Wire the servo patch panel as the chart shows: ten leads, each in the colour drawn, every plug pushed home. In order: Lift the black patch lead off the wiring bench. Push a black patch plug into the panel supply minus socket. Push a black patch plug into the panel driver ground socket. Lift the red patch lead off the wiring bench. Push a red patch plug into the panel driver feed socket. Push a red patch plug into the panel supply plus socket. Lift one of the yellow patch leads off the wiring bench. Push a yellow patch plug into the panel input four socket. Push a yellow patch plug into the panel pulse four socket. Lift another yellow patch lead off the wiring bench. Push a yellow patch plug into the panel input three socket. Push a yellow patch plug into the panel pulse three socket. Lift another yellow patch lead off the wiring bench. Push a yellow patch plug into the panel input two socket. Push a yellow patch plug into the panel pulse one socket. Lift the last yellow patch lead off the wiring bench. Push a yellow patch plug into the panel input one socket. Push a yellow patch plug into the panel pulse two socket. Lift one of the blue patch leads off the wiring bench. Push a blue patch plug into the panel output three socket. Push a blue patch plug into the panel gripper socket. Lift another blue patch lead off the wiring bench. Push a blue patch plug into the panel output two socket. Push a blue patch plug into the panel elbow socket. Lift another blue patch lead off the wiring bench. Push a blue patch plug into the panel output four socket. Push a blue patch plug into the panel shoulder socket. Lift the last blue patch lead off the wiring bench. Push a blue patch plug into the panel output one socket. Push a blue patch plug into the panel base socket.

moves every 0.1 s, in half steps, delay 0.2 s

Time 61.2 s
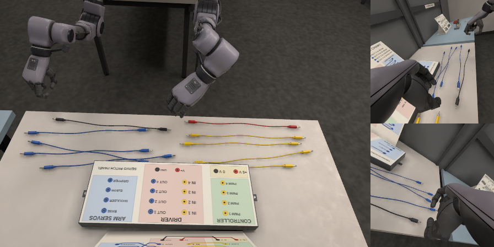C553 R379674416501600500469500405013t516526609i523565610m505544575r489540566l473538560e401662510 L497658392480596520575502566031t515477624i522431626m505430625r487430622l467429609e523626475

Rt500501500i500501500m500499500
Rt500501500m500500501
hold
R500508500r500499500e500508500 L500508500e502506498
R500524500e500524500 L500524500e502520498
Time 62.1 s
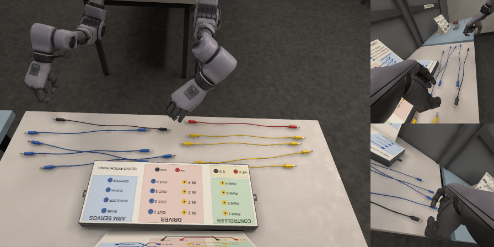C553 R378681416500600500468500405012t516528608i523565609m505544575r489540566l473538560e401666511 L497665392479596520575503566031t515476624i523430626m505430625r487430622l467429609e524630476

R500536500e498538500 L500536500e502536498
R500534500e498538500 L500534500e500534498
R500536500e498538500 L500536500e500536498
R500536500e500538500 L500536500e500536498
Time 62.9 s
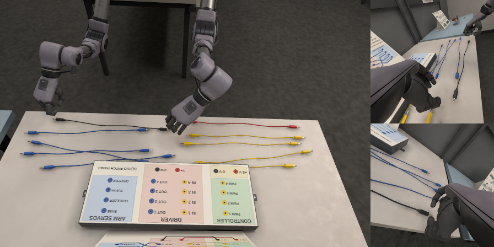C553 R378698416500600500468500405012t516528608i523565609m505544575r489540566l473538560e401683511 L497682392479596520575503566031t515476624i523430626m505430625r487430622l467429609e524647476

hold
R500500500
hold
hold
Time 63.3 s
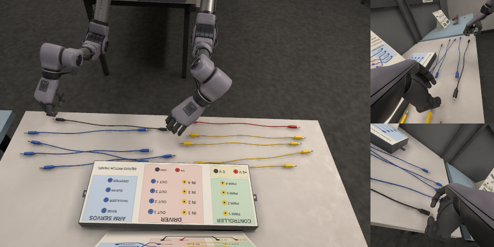C553 R378699416500600500468500405012t516528608i523565609m505544575r489540566l473538560e400686510 L497683392479596520575503566031t515476624i523430626m505430625r487430622l467429609e524650476

R500504498
R500506494
R498512490 L500500500
R498520486
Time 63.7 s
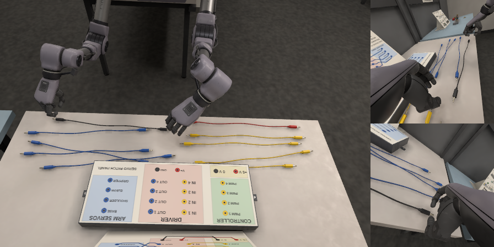C553 R378700416500600500468500405012t516528608i523565609m505544575r489540566l473538560e401686510 L497683392479596520575503566031t515476624i523430626m505430625r487430622l467429609e523650476

R498528484
R498530484
R500530490
R500530496
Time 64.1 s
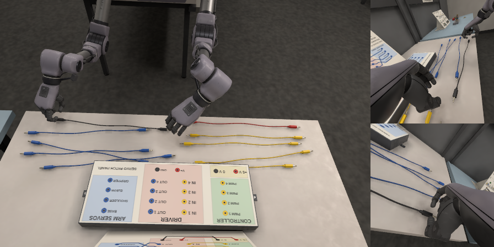C553 R378705412500600500468500405012t516528608i523565609m505544575r489540566l473538560e401686509 L497683392479596520575503566031t515476624i523430626m505430625r487430622l467429609e523650476

R500524502
R502514502
hold
R500502500
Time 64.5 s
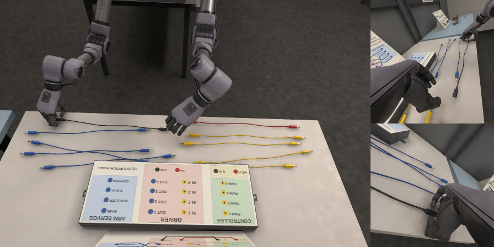C553 R378710412500600500468500405012t516528608i523565609m505544575r489540566l473538560e402687510 L497683392479596520575503566031t515476624i523430626m505430625r487430622l467429609e523650476

Ri500499500
Rt500504500i500496500
Ri500495500
Rt500504500i500495500
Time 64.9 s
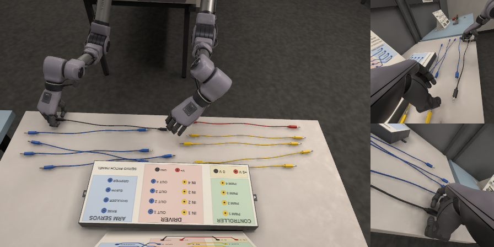C553 R378711412500600500468500405011t516528608i523565609m505544575r489540566l473538560e402687510 L497683392479596520575503566031t515476624i523430626m505430625r487430622l467429609e523650476

Ri500495500
Rt500502500i500495500
Rt500502500i500495500
Rt500500499i500498499m500500499
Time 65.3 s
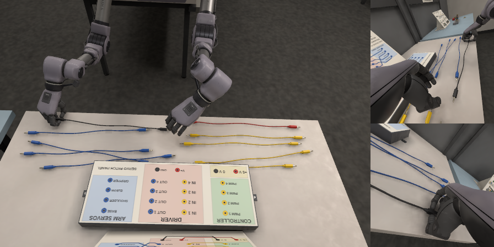C553 R378711412500600500468500405004t516532608i522559610m505544575r489540566l473538560e402687510 L497683392479596520575503566031t515476624i523430626m505430625r487430622l467429609e523650476

Rt501508496i499492495m500500497r500501498l500500498
Rt502515492i499487490r500500497
R500500500t503518491i499485489m500500497r500500497l500500497
R500488500t503518491i499484490m500500497r500500497
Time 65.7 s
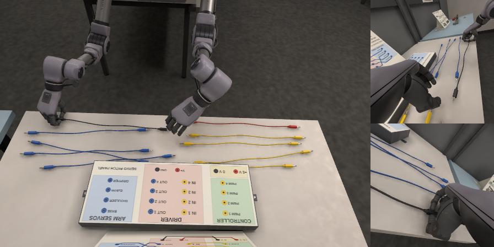C553 R378711412500600500468500405001t515533607i522556609m505544573r489540565l473538558e402687510 L497683392479596520575503566031t515476624i523430626m505430625r487430622l467429609e523650476

R498474502t504517492m500500497r500500497l500500498
R500450496500498500500m500500497r500500497l500500498
R508428486498496498500m500500497r500500497l500500498
R522416472494490494500
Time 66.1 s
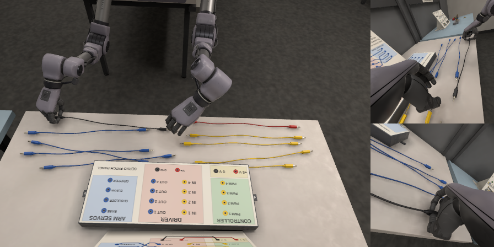C553 R378708412500600500468500405000t514535607i522555609m505544570r489540562l473538556e402686510 L497683392479596520575503566031t515476624i523430626m505430625r487430622l467429609e524650476

R536412458490482492500m500500497r500501497l500501498
R546414454488476492500 L498502500
R552414454486472492500m500500497l500501498
R552416458484472492500m500501498r500501499l500501498 L500502500
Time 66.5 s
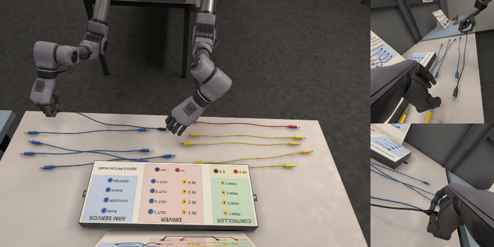C553 R384688405504600495478496403000t514535607i522555609m505544566r488541558l473538553e402681502 L497683392479596520575503566031t515476624i523430626m505430625r487430622l467429609e523651476

R554416462484472492500
R556416468484470494500 L500502500
R556416472484470494500
R558414474482472496500 L498502500
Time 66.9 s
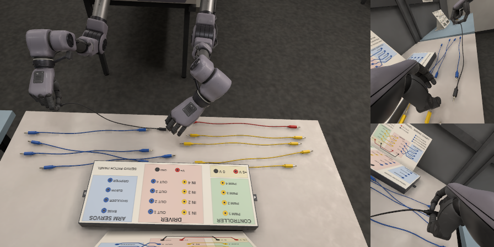C553 R396669395512598485499485401000t514535607i522555609m505545563r488542556l472539551e405672492 L497684392479596520575503566031t515476624i523430626m505430625r487430622l467429609e523651476

R558414478482472496500
R560410482480472496500
R558412484480474496500 L500502500
R558414488482476498500 L498504500
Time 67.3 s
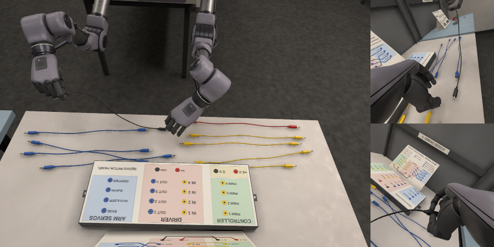C553 R409650389519595475520471406000t514535607i522555609m505545563r488542556l472539551e408663485 L496684392479596520575503566031t515476624i523430626m505430625r487430622l467429609e523651476

R562412492482476498500 L498504500
R562414496482480498500 L496506498
R566416498484482498500 L492512496
R564432498488486496500 L492516496
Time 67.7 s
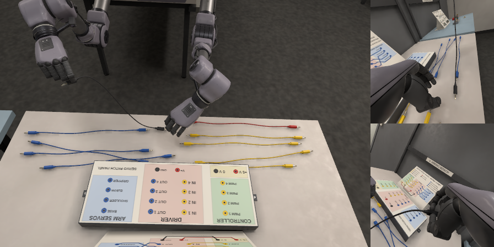C553 R423630386525591466536458417000t514535607i522555609m505545563r488542556l472539551e413654479 L496685392479596520575503566031t515476624i523430626m505430625r487430622l467429609e523651476

R566444500490488496500 L490518496
R562458502492490498500 L490520498
R558466504494492498500 L490518498
R550474504498494498500 L492514498
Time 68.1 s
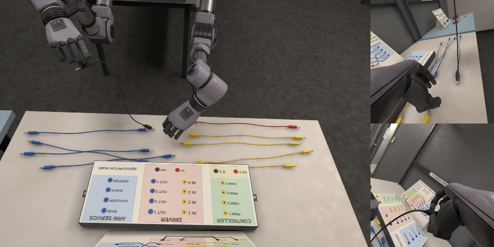C553 R437616386530587461544451425000t514535607i522555609m505545563r488542556l472539551e420646475 L494688391479596520575503566031t515476624i523430626m505430625r487430622l467429609e522650475

R546478504498494498500 L492512498
R544482504498494498500t506517492i499483488m500500499r500501499l500501500 L492512498
R542484506498496500500 L494514498
R538486506498496500500 L494512498
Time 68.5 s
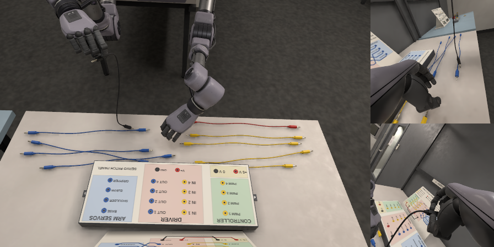C553 R448610386533585460547448429000t514535607i522555609m505545563r488542556l472539551e428643474 L492692391479596520575503566031t515476624i523430626m505430625r487430622l467429609e521649475

R536488506 L494510498
R526492504500498500500 L494510500
R518494502
L498504500
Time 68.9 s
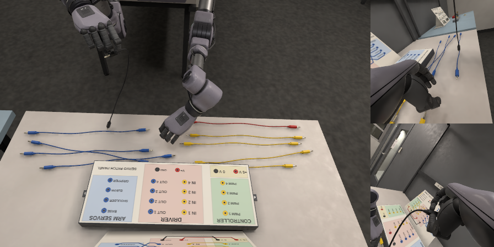C553 R456607388534585460549447430000t515535608i522556610m505545562r488543555l472540551e434641474 L491694390479596520575503566031t515476624i523430626m505430625r487430622l467429609e521648475

hold
R500500500 L500500500
hold
hold
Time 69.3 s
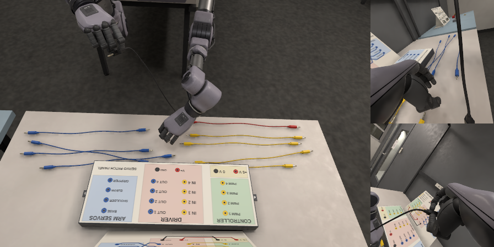C553 R458607388534585460549448430000t515535608i522556610m505545562r488543555l472540551e436640474 L490695390479596520575503566031t515476624i523430626m505430625r487430622l467429609e520648475

hold
hold
hold
hold
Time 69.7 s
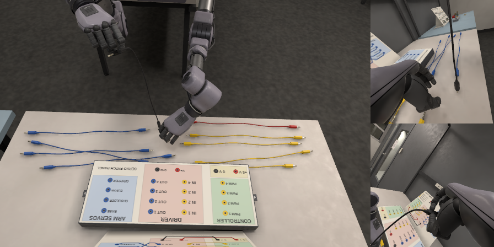C553 R458607388534585460549448430000t515535608i522556610m505545562r488543555l472540551e436640474 L491695390479596520575503566031t515476624i523430626m505430625r487430622l467429609e520648475

hold
hold
hold
hold
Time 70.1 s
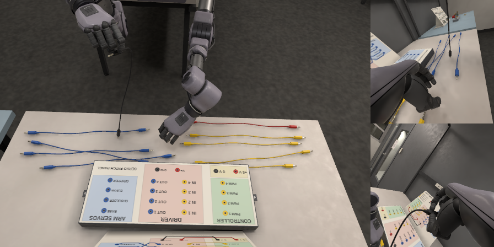C553 R458607388534585460549448430000t515535608i522556610m505545562r488543555l472540551e436640474 L491695390479596520575503566031t515476624i523430626m505430625r487430622l467429609e520648475

hold
hold
hold
hold
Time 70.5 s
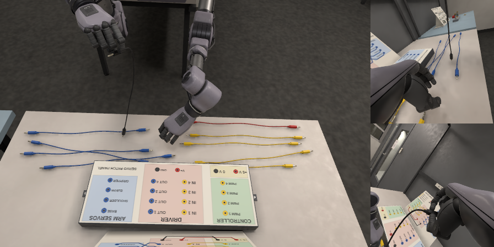C553 R458607388534585460549448430000t515535608i522556610m505545562r488543555l472540551e436640474 L491695390479596520575503566031t515476624i523430626m505430625r487430622l467429609e520648475

hold
hold
hold
hold
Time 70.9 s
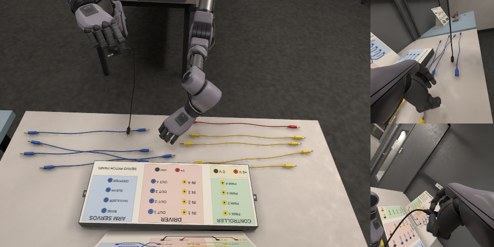C553 R458607388534585460549448430000t515535608i522556610m505545562r488543555l472540551e436640474 L491695390479596520575503566031t515476624i523430626m505430625r487430622l467429609e520648475

hold
hold
hold
hold
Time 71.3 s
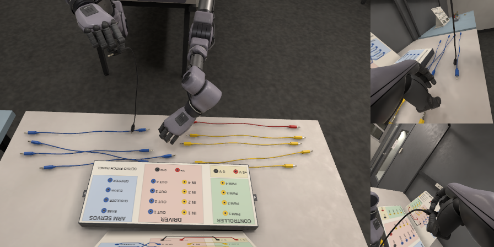C553 R458607388534585460549448430000t515535608i522556610m505545562r488543555l472540551e436640474 L491695390479596520575503566031t515476624i523430626m505430625r487430622l467429609e520648475

hold
hold
hold
hold
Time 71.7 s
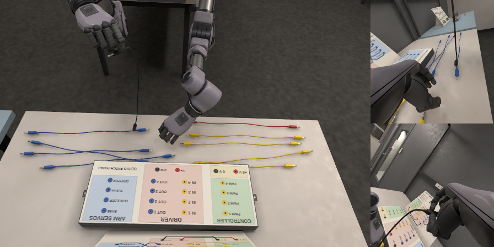C553 R458607388534585460549448430000t515535608i522556610m505545562r488543555l472540551e436640474 L491695390479596520575503566031t515476624i523430626m505430625r487430622l467429609e520648475

hold
hold
hold
hold
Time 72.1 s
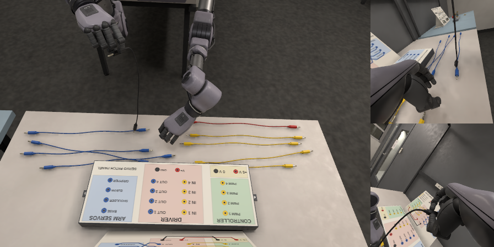C553 R458607388534585460549448430000t515535608i522556610m505545562r488543555l472540551e436640474 L491695390479596520575503566031t515476624i523430626m505430625r487430622l467429609e520648475

hold
hold
hold
hold
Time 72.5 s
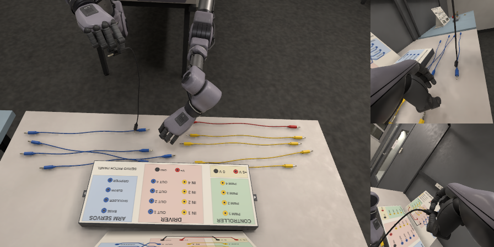C553 R458607388534585460549448430000t515535608i522556610m505545562r488543555l472540551e436640474 L491695390479596520575503566031t515476624i523430626m505430625r487430622l467429609e520648475

hold
hold
hold
Ri499483486
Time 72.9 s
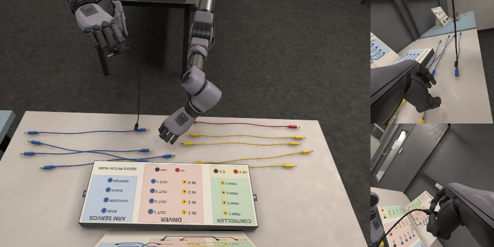C553 R458607388534585460549448430000t515535608i522556610m505545562r488543555l472540551e436640474 L491695390479596520575503566031t515476624i523430626m505430625r487430622l467429609e520648475

hold
L494498496500500502500
L486496494496500502500
R500502500 L474496490494498504500
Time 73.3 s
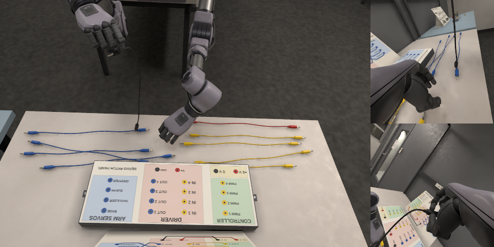C553 R458607388534585460549448430000t515535608i522556609m505545562r488543555l472540551e436640474 L490695390479596520575503566031t515476624i523430626m505430625r487430622l467429609e520648475

L464498490492496506500
R500502500 L456500494492498506500
R500502500 L452502498494500506500
L450506504498500506500
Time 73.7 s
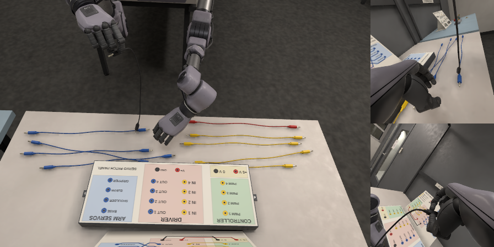C553 R458607388534585460549448430000t515535608i522556609m505545562r488543555l472540551e436640474 L484694388475596515574509567031t515476624i523430626m505430625r487430622l467429609e518648475

L452510510500500506500
L454512514502500506500
L456514518502502504500
L458516520504502504500
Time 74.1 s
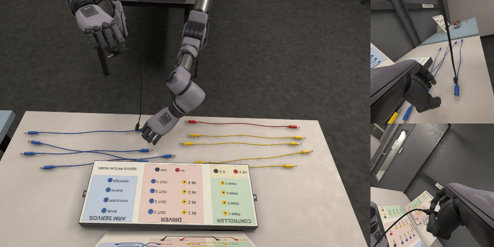C553 R458608388534585460549448430000t515535608i522556609m505545562r488543555l472540551e436640474 L473696390471595514574513567031t515476624i523430626m505430625r487430622l467429609e513649477

L458516524504502504500
L462512526502502504500
L472508526
L482504522
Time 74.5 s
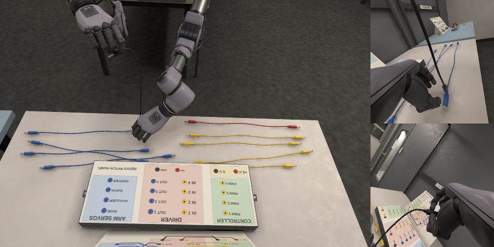C553 R458608388534585460549448430000t515535608i522556609m505545562r488543555l472540551e436640474 L464699395468593517574513566031t515476624i523430626m505430625r487430622l467429609e509653480

L492502514
L498500508
hold
hold
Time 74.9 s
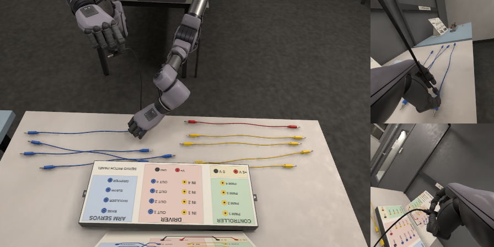C553 R458608388534585460549448430000t515535608i522556609m505545562r488543555l472540551e436640474 L460700399468593517574514566031t515476624i523430626m505430625r487430622l467429609e505659484

hold
L500500498
L504500494500500502500
L508500490500500506500
R502498500 L516498484498500514500
